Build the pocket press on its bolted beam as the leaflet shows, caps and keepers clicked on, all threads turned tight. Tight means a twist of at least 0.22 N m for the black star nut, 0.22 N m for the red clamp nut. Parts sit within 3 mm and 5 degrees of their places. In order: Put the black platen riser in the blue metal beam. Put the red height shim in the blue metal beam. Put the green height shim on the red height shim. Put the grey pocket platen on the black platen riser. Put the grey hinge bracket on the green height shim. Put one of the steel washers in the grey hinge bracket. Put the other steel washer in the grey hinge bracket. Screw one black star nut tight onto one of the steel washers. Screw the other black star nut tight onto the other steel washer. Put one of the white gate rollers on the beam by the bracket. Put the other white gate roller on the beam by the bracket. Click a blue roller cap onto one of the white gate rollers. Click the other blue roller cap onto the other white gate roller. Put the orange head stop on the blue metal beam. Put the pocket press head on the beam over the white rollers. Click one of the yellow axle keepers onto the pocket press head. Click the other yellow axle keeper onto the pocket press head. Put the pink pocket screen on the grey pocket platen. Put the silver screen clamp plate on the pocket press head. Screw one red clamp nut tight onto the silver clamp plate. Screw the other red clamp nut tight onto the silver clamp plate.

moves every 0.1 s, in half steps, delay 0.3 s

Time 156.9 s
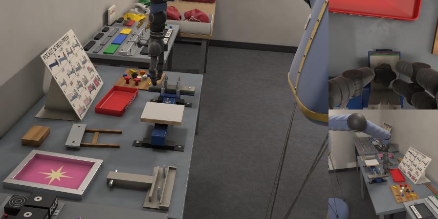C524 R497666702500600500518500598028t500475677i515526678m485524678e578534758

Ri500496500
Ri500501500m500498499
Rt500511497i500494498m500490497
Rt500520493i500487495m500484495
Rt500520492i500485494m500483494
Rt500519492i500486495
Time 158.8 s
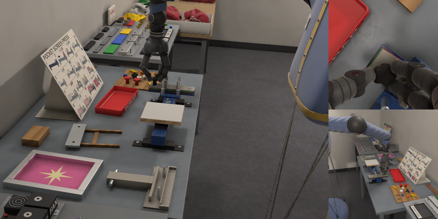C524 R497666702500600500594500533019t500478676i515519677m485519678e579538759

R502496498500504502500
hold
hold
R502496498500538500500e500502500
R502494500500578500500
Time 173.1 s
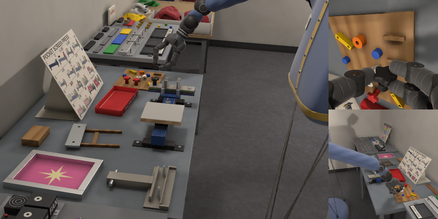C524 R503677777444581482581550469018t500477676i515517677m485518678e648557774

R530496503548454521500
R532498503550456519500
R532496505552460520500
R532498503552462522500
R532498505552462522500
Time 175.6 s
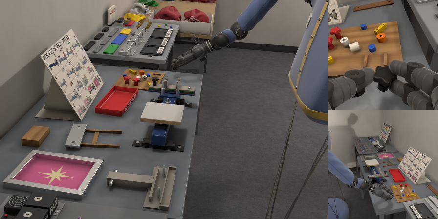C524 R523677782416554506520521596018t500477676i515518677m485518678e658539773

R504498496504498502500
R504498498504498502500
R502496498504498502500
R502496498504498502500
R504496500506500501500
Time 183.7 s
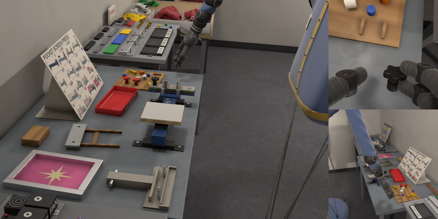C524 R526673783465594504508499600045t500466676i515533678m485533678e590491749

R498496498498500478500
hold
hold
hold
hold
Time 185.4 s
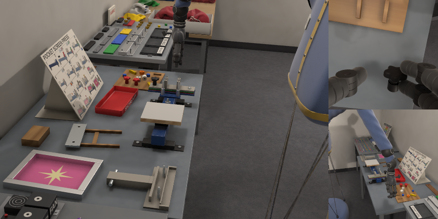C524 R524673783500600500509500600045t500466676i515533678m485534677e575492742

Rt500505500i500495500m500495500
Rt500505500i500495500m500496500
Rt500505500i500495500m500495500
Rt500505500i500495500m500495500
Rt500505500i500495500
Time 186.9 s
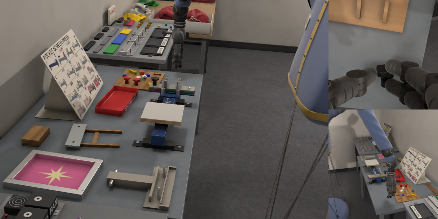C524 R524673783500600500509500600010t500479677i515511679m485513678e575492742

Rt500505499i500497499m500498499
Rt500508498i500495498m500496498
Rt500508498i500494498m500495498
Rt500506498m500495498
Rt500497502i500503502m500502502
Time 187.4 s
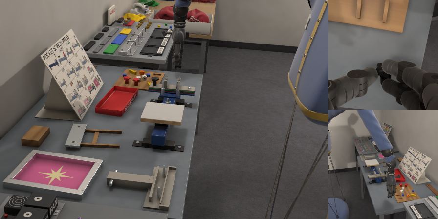C524 R524673783500600500509500600003t500482676i515507678m485509678e575492742

Rt500501502i500504502m500502502
hold
Rt500504500
hold
Rt500502499i500498499m500497499
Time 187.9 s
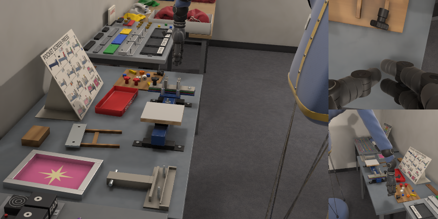C524 R524673783500600500509500600000t500486677i515505678m485507678e575492742

Rt500505498i500496498m500495498
Rt500506497i500494497m500494497
R498496498t500504498i500497498m500497498
R488496499t500492500i500509501m500509501
R474496501t500476502i500521502m500520502
R459496504t500471502i500535502m500535502
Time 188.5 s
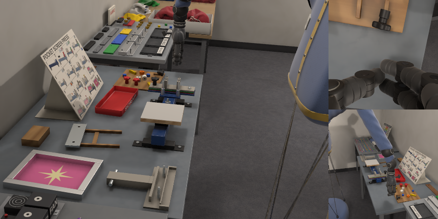C524 R524673783500600500509500600000t500491675i515504677m485504677e575492742

R449498505t500475501m500528501
R445496504m500519499e474536501
R447496502i500507499e485538508
R460496502e495534513
R474496503m500501500e495530512
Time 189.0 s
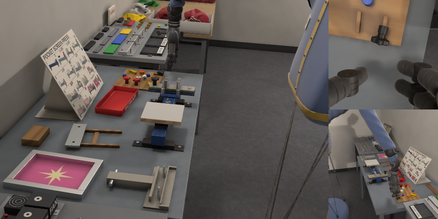C524 R516673784500600500509500600047t500464677i515533679m485533679e570495741

hold
hold
hold
hold
hold
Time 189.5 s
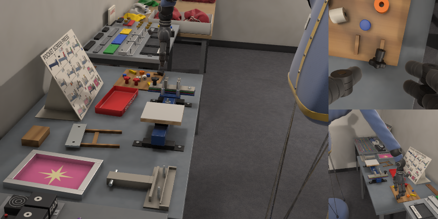C524 R507673786500600500509500600060t500458677i515540678m485541678e569500742

R502496498500510502500t500505500i500495500m500495500
R502496498500524502500
R504498496502542504500t500505500i500495500m500495500
R504498496501554506500t500502500i500499500m500499500
R505498494499562508500t500505499i500497500m500497500
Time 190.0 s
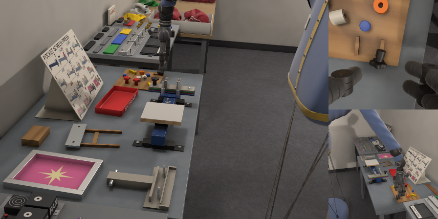C524 R507673785500600500513500599056t500460677i515538678m485539678e570500743

R504498496499564508500t500502500i500498500
R505500494499564508500t500503499
R505500494497564508500t500499500
R504498496497566508500
R502498496497566508500
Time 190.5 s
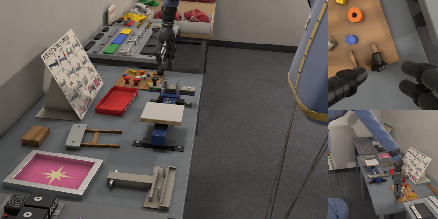C524 R507674785494600501561502580046t500466677i515534678m485534678e580502750

R505500494495564508500
R507500495493564507500
R504498496493564509500
R504498496493564509500
R504498496493564509500
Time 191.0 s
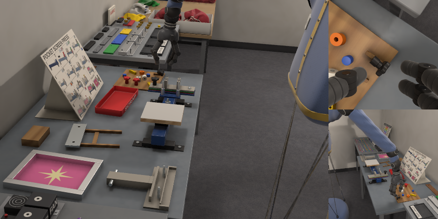C524 R508675784489599503594510532046t500465676i515534678m485534678e592508758

R505500494493564509500e542544525
R505500494491564509500
R504500496491564511500
R504498496489564511500
R507498495489564511500
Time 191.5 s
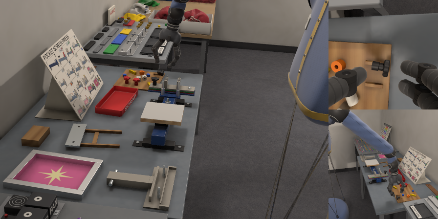C524 R508675784483598505595518473046t500465676i515534678m485534678e605516765

R504498496487562511500
R503500494487562511500
R504500496487562511500
R504498496487562511500
R506498497485560510500
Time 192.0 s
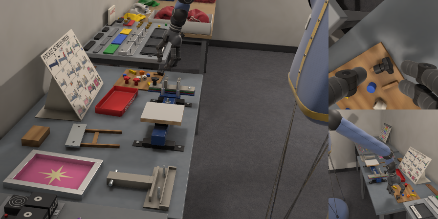C524 R509676783477597507562520424046t500465676i515534678m485534678e617526770

R507500495485558510500
R505500494489546509500
R502496496491530507500
R502496498496516504500
hold
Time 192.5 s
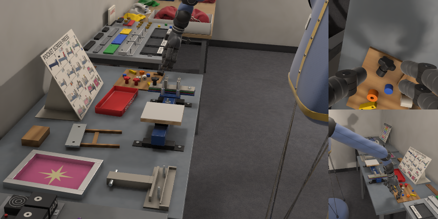C524 R509677783472596508512512401046t500465676i515534678m485534678e626535772

hold
hold
R500508496
R498520496
R496526496
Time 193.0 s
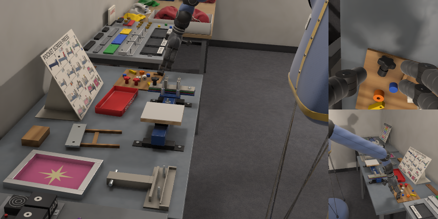C524 R509677783471595509501510400046t500465676i515534678m485534678e628537773

R496524496e476504497
R500522496
R504518498
R502516498
R502516498
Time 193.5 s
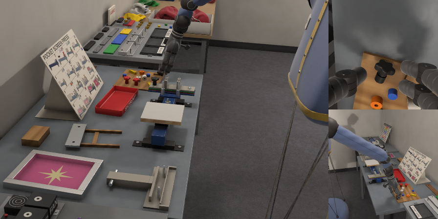C524 R508683782471595509501510400046t500465676i515534678m485534678e623536772

R502516498
R502514498e474496495
R502506498e478494496
R502500498e484496496
hold
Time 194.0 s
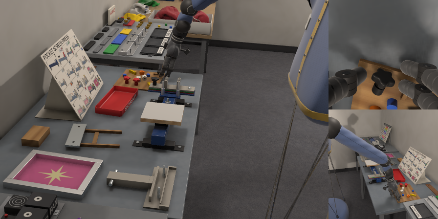C524 R508689782471595509501510400046t500465676i515534678m485534678e620537772

hold
Ri500501501
Rt500505500i500496501m500495500
hold
Rm500495500
Rt500505500i500495500m500495500
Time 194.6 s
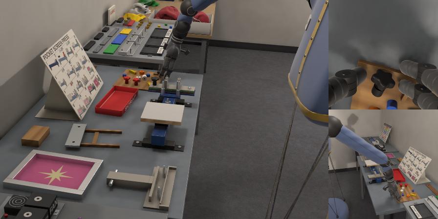C524 R508689782471595508501509400046t500465676i515533677m485533678e618536771

Ri500495500m500495500
Rt500504500m500495500
Rt500504500i500496500m500495500
Rt500504500i500496500m500499500
Rt500499500i500496501
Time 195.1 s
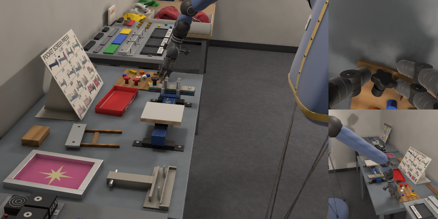C524 R508689782471595508501509400032t500472676i515528678m485526678e618536771

Ri500496501
Ri500496501
Ri500495500
Ri500495500
Ri500495500
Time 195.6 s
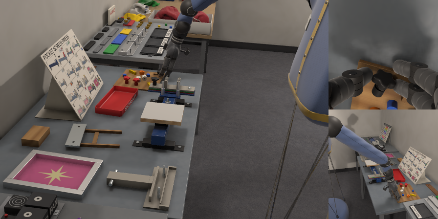C524 R508689782471595509501509400028t500473677i515522678m485525678e618536771

Ri500495500
Ri500495500
Ri500495500
Ri500495500
Ri500495500
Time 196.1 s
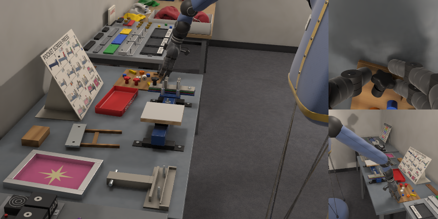C524 R508689782471595509501510400025t500472677i515515678m485524678e618536771

Rt500501500i500499500
Rt500505499i500498499m500497499
R502498498t500508498i500497498m500494499
Rt500510497i500495497m500492498
Rt500508497
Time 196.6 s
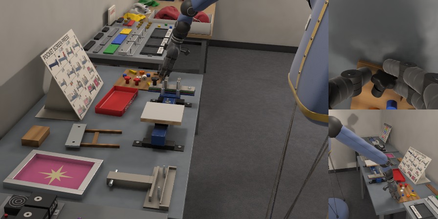C524 R508689782471595509501510400021t500472677i515509678m485524678e618536771

Rt500508498i500496499m500491498
Rt500507498
hold
hold
R502490498
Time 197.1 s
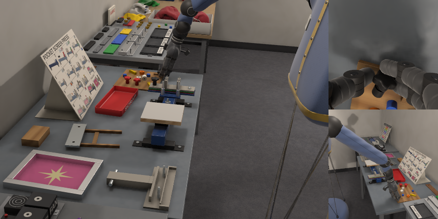C524 R508689782471595509501510400015t500477676i515504675m485524678e618536771

R502482498
R502468498t500505498m500490497
R502456498t500502500i500503501m500492498
R502440496t500501500m500493498
R505434494498504500500
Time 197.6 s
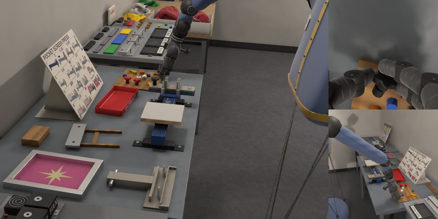C524 R508688782471595509501510400014t500477676i515502675m485524678e619536771

R505450490493518493500t500503499
R505472487488532485500t500505498m500493498
R504490482486542476500t500506498i500499500m500492498
R506496481485544474500t500507498i500498500m500491498
R508496481484546476500t500507498i500497499m500490497
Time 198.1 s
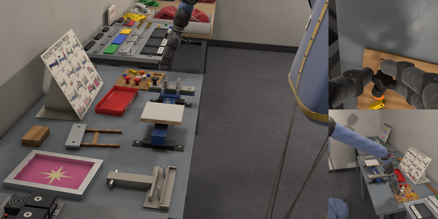C524 R509675781474596508493506400017t500475676i515505676m485523678e626534772

R510496483482546478500t500508498m500489497
R510496483480546480500
R512498481478544484500e445494484
R512498483476544483500i500499500
R510496483476544483500e457502487
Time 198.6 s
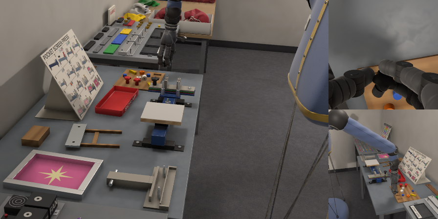C524 R511675777496600499454497411014t500477676i515503675m485524678e608527768

R510498483475546487500i500499500m500488496e476512495
R512496485475546493500e502518504
R516498486472546495500e517524510
R516498486470544497500e525530513
R514498483470544497500e529528513
